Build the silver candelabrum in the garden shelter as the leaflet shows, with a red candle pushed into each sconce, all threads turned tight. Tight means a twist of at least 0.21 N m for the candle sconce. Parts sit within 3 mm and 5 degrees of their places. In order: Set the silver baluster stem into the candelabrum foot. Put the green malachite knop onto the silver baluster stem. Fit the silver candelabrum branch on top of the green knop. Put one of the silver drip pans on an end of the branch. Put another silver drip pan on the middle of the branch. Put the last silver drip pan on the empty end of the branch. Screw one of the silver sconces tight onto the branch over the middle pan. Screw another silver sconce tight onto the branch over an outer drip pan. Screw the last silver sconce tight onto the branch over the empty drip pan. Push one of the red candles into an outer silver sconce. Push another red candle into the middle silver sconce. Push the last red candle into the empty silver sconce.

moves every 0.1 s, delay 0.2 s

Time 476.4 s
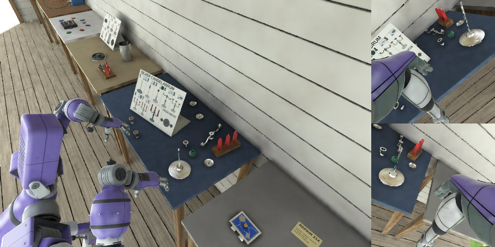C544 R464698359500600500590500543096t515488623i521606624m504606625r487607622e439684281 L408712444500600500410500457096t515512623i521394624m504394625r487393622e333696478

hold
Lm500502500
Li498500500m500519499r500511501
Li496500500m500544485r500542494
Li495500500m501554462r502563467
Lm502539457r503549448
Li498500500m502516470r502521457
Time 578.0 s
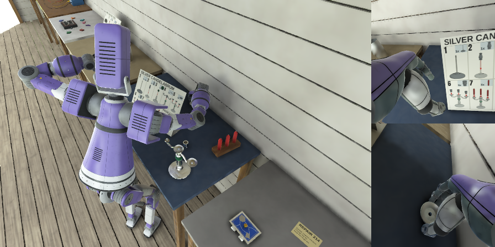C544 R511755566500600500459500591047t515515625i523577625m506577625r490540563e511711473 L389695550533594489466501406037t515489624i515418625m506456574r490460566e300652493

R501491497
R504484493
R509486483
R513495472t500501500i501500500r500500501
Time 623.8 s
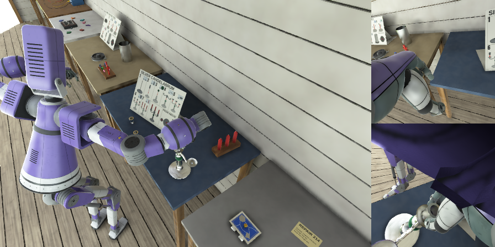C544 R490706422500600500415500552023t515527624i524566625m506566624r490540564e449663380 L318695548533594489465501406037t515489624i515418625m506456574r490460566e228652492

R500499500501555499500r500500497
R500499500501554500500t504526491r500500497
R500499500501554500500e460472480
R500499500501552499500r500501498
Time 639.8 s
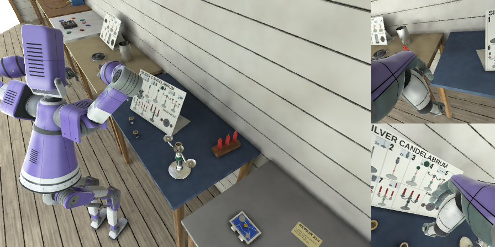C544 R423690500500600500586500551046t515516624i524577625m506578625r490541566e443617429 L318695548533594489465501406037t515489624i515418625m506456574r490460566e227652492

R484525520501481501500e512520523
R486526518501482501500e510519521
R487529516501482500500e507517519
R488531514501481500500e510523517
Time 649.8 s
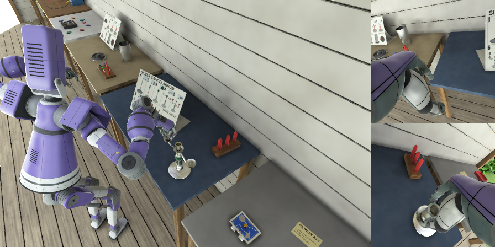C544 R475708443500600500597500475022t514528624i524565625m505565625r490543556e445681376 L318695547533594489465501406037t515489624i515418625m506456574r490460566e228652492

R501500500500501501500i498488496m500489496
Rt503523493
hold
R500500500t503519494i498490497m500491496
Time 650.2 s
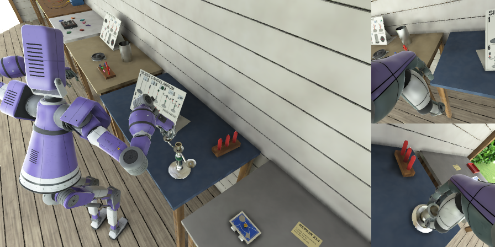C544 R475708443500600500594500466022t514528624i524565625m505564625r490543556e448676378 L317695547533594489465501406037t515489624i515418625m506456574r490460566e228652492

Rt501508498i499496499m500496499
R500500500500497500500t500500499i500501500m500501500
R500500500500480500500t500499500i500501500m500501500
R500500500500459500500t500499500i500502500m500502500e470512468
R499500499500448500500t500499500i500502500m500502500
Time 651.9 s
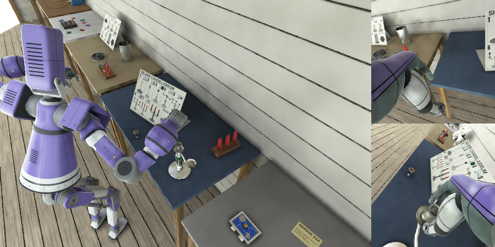C544 R475708443500600501446500584043t514518624i523575625m506576625r490540566e442685373 L318695547533594489465501406037t515489624i515418625m506456574r490460566e227652492

R501500500499447500500
R500500500499465500500
R500500500499486500500
hold
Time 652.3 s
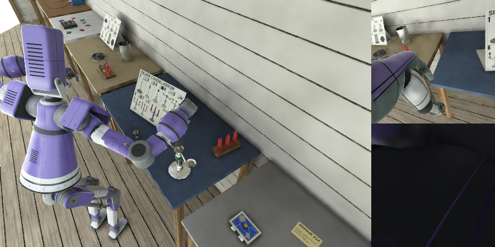C544 R475708443500600501403500523043t514518624i523575625m506576625r490540566e454677386 L318695548533594489465501406037t515489624i515418625m506456574r490460566e228652492

hold
Rt501501500i500499500m500499500
Rt501507500i500493500m500494500
R500500500500501499500t500511500i500489500m500489500
R500500500500502500500t500511500i500489500m500489500
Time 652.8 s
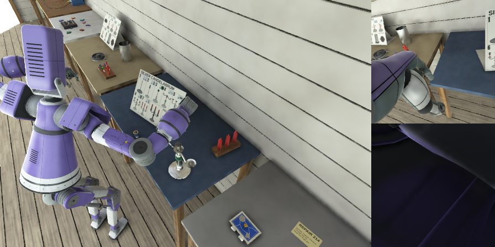C544 R475708443500600500401500517042t515518624i523575625m506575625r490540566e455676389 L318695547533594489465501406037t515489624i515418625m506456574r490460566e228652492

R500500500500504500500t500508500i500495500m500496500
R500500500500509500500t501503499e497499493
R500500500500525500500t502513496i499493498m500494497r500500498
R500501500500542500500t503523492i498488496m499489495r500500497
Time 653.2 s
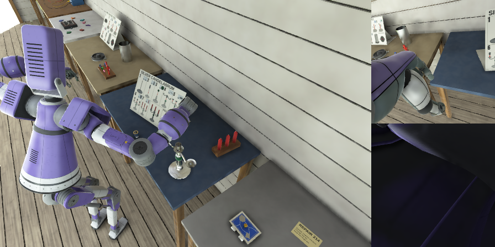C544 R475708443500600500402500520025t515526625i524566626m506566626r490540566e455676388 L318695547533594489465501406037t515489624i515418625m506456574r490460566e227652492

R500500499500552500500t503527490i498487495m499488495r500500497
R500500499500555500500t503527490i498485495m500487495r500500497e470517466
R500500500501556500500t504526491r500500497
R500499500501556500500r500500497e466513470
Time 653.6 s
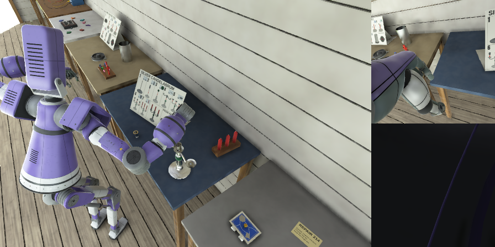C544 R475708443501600499427501568022t515528624i524565625m505565624r490540563e448681379 L318695547533594489465501406037t515489624i515418625m506456574r490460566e228652492

R500500500501555500500m499487495r500501497
R500500500500555500500e471501477
R500499500500556500500r500501498
R500500500500554500500
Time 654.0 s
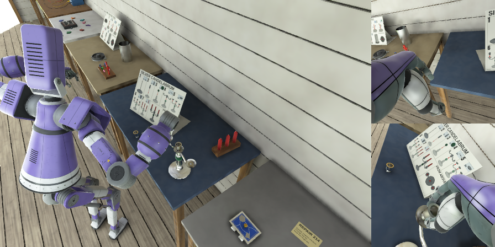C544 R475708443500600499500501600022t515528624i525565625m507565625r490541559e435686366 L318695547533594489465501406037t515489624i515418625m506456574r490460566e227651492

R500500500501556500500t503525492i497486496m500488496r500501498e499504500
R500500500501556500500
R500500500500556500500
R500500500500555500500t504524492i498487496m499489496r500501499
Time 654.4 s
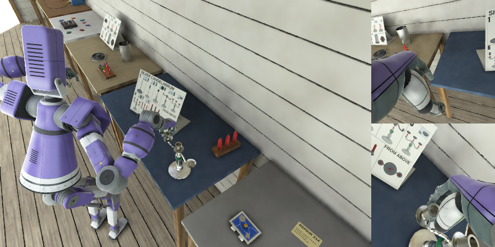C544 R475708443499600499574501567022t515528624i524565625m506565625r490542557e429685362 L317695547533594489465501406037t515489624i515418625m506456574r490460566e228652492

R500500500500554500500t503522493
R500500500499549500500t503521493i498488496m500490496e539481536
R501500500499530500500
R500500500499511500500t503520493m500491496
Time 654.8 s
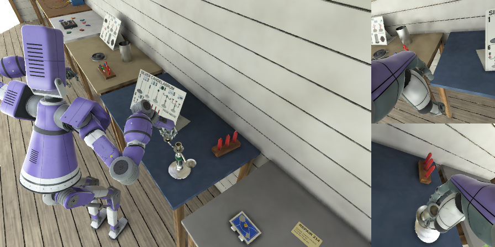C544 R475708443500600501600500492022t515528624i524565626m506565625r490543556e442680372 L318695548533594489465501406037t515489624i515418625m506456574r490460566e228652492

hold
Rt504522493m500490496
Rt503518495i498491497m500492497
R500499500500499501500t501506499i499497499m500497499
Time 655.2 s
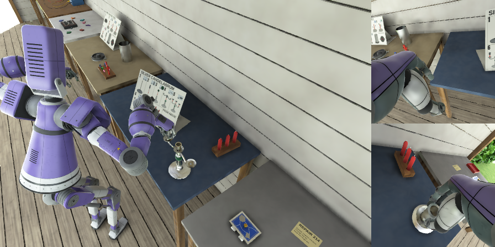C544 R475708443501600500594500466022t515527624i524564625m506565625r490543555e448677378 L318695547533594489465501406037t515489624i515418625m506456574r490460566e228652492

R500499500500494500500t500499500i500501500m500501500
R500500500500476500500t500499500i500501500m500501500
R500500500500456500500t499499500i500502500m500502500e467512467
R500500499500446500500t499498500i500502500m500502500
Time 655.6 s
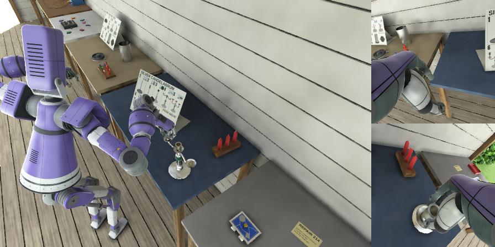C544 R475708443500600500595500470025t515526624i524566625m506565625r490543555e447677377 L318695548533594489465501406037t515489624i515418625m506456574r490460566e228652492

R499500499500444500500t499495500i500506500m500506500r500499502
R500500500500445500500t500493500i500508500m500508500r500499505
R501500500501445500500t500495500r500497506
R501500499501444500500r500498506
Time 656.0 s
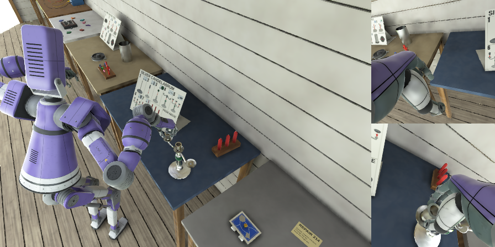C544 R475708443499600499591501541031t515523624i524569626m506569625r490543556e433683364 L317695547533594489465501406037t515489624i515418625m506456574r490460566e227652492

R500501499501445500500r500499505
R500500500501445501500r500500504
R500500501500445501500i499500500e526493518
R500500501500445500500
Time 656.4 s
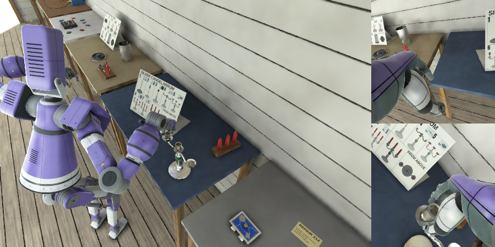C544 R475708443500600499532501595042t515518624i524575626m506575625r490540564e430688364 L318695547533594489465501406037t515489624i515418625m506456574r490460566e228652492

R500500500500445500500
R500500500500446500500
R500500500499445500500
R500500500499445500500
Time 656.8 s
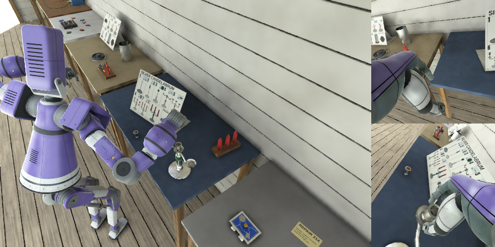C544 R475708443500600500452500588042t515518624i523575626m506575625r490540566e443684373 L318695547533594489465501406037t515489624i515418625m506456574r490460566e228652492

R500500501499450500500e522479529
R500500501499469500500
R500501500499488500500
hold
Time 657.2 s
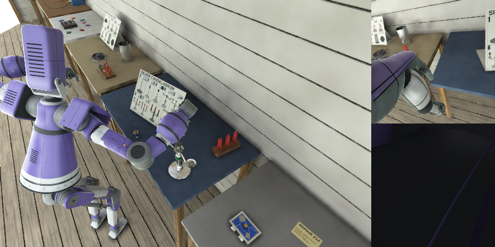C544 R475708443500600501404500527042t515518624i523575626m506575625r490540566e454676387 L318695548533594489465501406037t515489624i515418625m506456574r490460566e228652492

hold
Rt500503500i500497500m500497500
R500500500500501499500t500508500i500491500m500492500
Rt500512500i500488500m500488500
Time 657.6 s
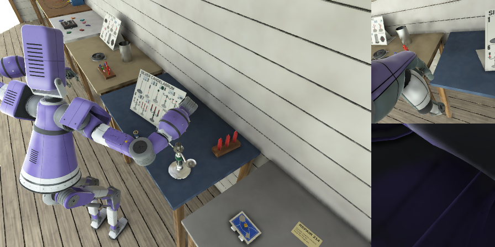C544 R475708443500600501401500517042t515518624i523575626m506575625r490540566e455675389 L318695547533594489465501406037t515489624i515418625m506456574r490460566e228652492

R500500500500502500500t500511500i500494500m500490500
R500500500500504500500t501500500i500495500m500495500
R501500500500509500500t501508498i500495499m500496498r500500499
R501500499500525500500t502519494i499490497m499491496r500500497
